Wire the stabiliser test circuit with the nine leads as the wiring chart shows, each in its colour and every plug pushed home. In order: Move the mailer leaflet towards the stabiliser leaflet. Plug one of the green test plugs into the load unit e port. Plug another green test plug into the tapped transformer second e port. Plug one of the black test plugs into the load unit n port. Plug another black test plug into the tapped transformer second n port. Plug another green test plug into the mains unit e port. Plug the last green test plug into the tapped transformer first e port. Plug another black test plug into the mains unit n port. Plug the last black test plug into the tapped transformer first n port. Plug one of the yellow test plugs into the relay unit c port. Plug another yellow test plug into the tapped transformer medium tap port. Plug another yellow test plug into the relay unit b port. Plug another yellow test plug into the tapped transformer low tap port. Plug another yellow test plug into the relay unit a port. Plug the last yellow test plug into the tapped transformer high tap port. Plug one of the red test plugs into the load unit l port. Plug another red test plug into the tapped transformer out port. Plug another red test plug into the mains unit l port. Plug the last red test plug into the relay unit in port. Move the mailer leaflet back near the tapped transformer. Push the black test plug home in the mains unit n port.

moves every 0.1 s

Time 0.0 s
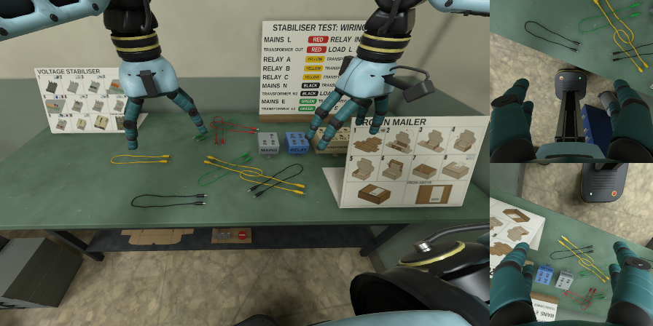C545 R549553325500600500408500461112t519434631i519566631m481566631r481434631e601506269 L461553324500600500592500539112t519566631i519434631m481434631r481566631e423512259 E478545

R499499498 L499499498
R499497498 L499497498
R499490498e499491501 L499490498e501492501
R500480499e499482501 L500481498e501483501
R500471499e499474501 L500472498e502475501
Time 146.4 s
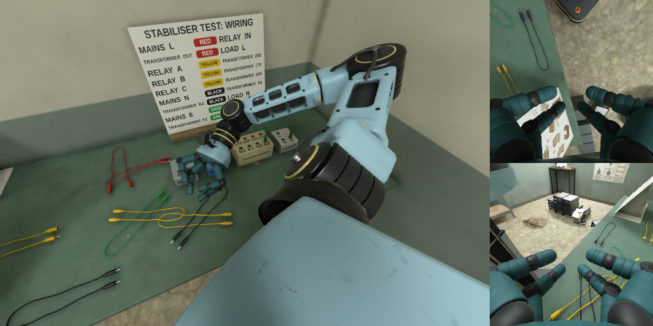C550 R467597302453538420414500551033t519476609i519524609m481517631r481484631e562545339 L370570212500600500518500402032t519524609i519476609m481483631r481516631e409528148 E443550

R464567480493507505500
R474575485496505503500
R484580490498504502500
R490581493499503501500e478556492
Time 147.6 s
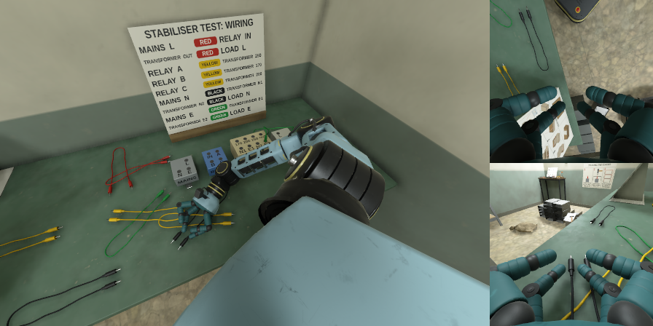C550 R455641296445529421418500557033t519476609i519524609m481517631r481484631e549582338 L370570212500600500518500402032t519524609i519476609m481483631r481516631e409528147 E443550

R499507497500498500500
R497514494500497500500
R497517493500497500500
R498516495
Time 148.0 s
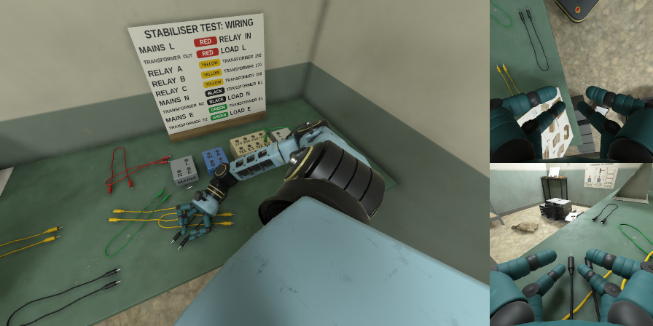C550 R454644295447529420417500555033t519476609i519524609m481517631r481484631e546585337 L370570212500600500518500402032t519524609i519476609m481483631r481516631e409528147 E443550

R500511497
hold
hold
hold
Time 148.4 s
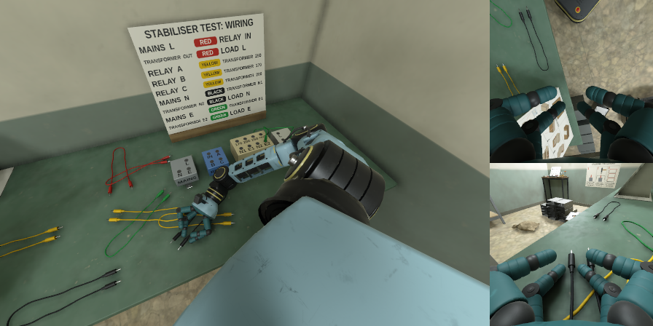C550 R454647295448529420416500555033t519476609i519524609m481517631r481484631e545587336 L370570212500600500518500402032t519524609i519476609m481483631r481516631e409528147 E443550

Rm500499500r500499500
hold
Rm500492500r500507500
Rm500484494r500517493
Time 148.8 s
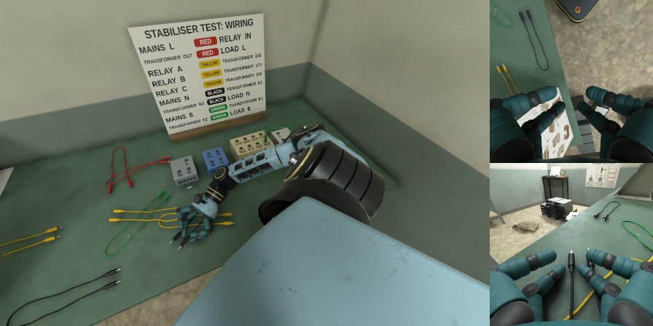C550 R454647295448529420416500555033t519476609i519524609m481516631r481484631e545587336 L370571212500600500518500402032t519524609i519476609m481483631r481516631e409528148 E443550

hold
Rm500491496r500510495
Rm497494497r499507497
Rm497495498r499506497
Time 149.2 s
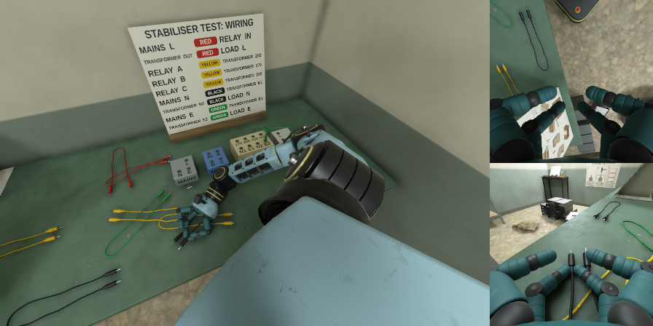C550 R454647295448529420416500555033t519476609i519524609m481510630r481492629e545587336 L370571212500600500518500402032t519524609i519476609m481483631r481516631e409528148 E443550

Rm497495498r499506497
hold
hold
hold
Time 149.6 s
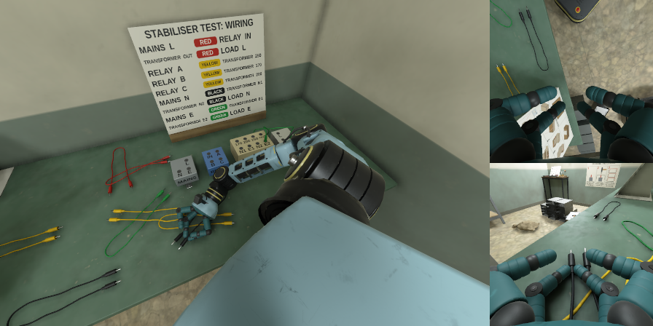C550 R454647295448529420416500555033t519476609i519524609m481511630r481492628e545587336 L370571212500600500518500402032t519524609i519476609m481483631r481516631e409528148 E443550

hold
R501499500
hold
hold
R501499500
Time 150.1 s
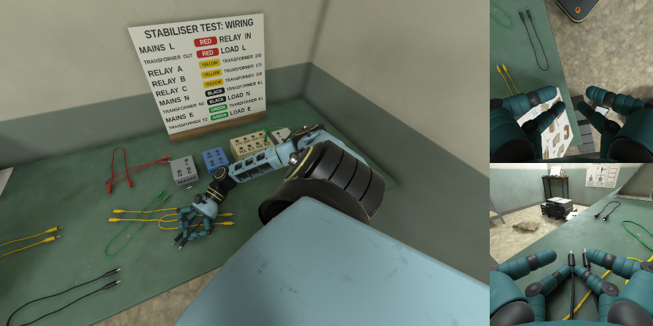C550 R454647295448529420416500555033t519476609i519524609m481511630r481492628e546587336 L370571212500600500518500402032t519524609i519476609m481483631r481516631e409528148 E443550

hold
hold
hold
hold
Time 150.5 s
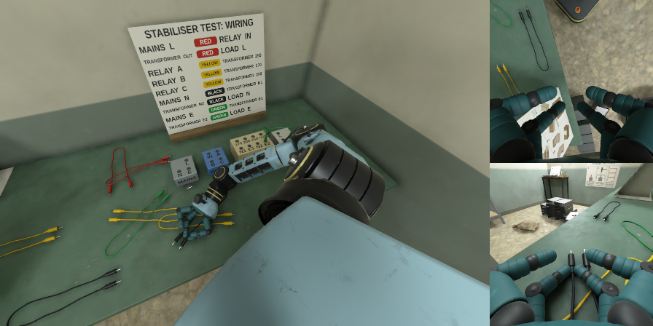C550 R454647295448529420416500555033t519476609i519524609m481511630r481492628e546586336 L370570212500600500518500402032t519524609i519476609m481483631r481516631e409528147 E443550

hold
R502499499
hold
hold
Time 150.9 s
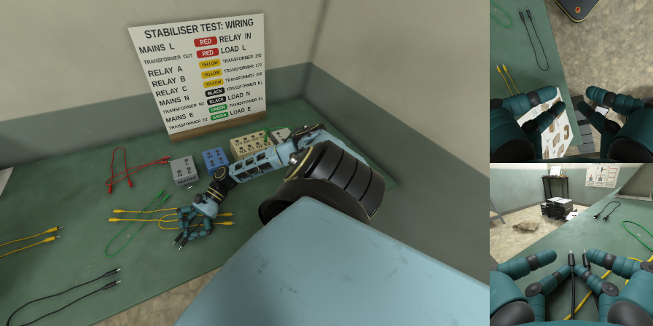C550 R454646295448529420416500555033t519476609i519524609m481511630r481492628e546586336 L370570212500600500518500402032t519524609i519476609m481483631r481516631e409528147 E443550

hold
hold
Rm500489496r500512495
Rm500484492r500516491
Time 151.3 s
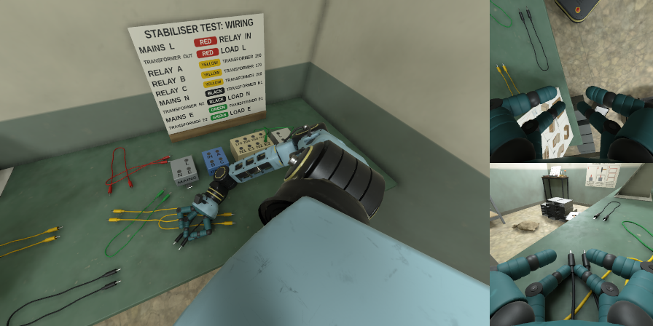C550 R454646294448529420416500555033t519476609i519524609m481511630r481492628e546586336 L370570212500600500518500402032t519524609i519476609m481483631r481516631e409528147 E443550

hold
Rr500515492
Rm500484492
hold
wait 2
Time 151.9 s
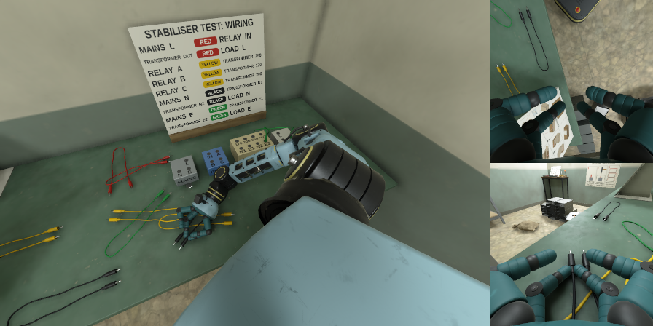C550 R454646294448529420416500555033t519476609i519524609m481510629r481493628e546586336 L370570212500600500518500402032t519524609i519476609m481483631r481516631e409528147 E443550

hold
R500487500
R500471500
R500450500
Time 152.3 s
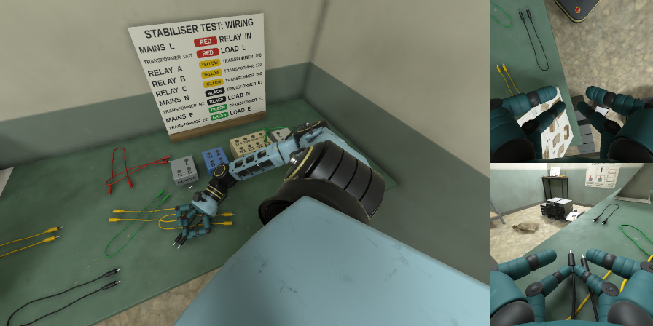C550 R454642295448529420416500555033t519476609i519524609m481510629r481493628e547584337 L370571212500600500518500402032t519524609i519476609m481483631r481516631e409528147 E443550

R501433500
R500421499
R500415499
R500412498499500501500
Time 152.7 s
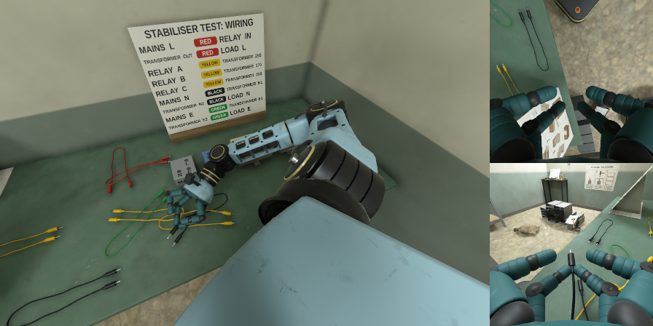C550 R454618295447530420417500555033t519476609i519524609m481510629r481493628e552572341 L370570212500600500518500402032t519524609i519476609m481483631r481516631e409528147 E443550

R500411498
R499410498499501501500
R499410498
R499410498
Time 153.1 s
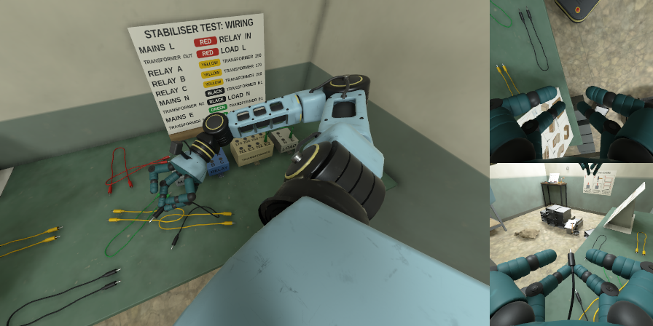C550 R453590295446530421417500556033t519476609i519524609m481510629r481493628e557557342 L370570212500600500518500402032t519524609i519476609m481483631r481516631e409528147 E443550

R498410499
R498410499499501501500
R497410499
R498409499499502501500
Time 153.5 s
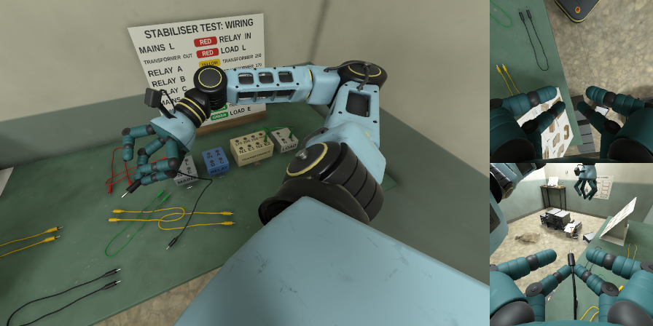C550 R452562295446530422418500557033t519476609i519524609m481510629r481493628e559550342 L370570212500600500518500402032t519524609i519476609m481483631r481516631e409528148 E443550

R499409500499502501500e483508509
R502409503499504501500e478508510
R506410505498507501500e477504510
R514412510498512501500e486496507
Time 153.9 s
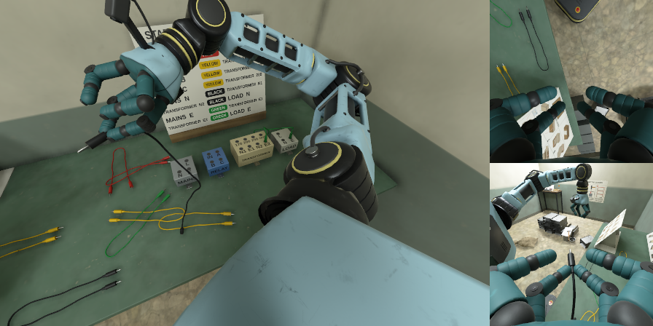C550 R452534296442530425421500561033t519476609i519524609m481510629r481493628e553553344 L370571212500600500518500402032t519524609i519476609m481483631r481516631e409528147 E443550

R524417516498517501500e503488498
R538434524499524501500e545471477
R552454531500531501500e579464450
R563473537500537501500e594478429
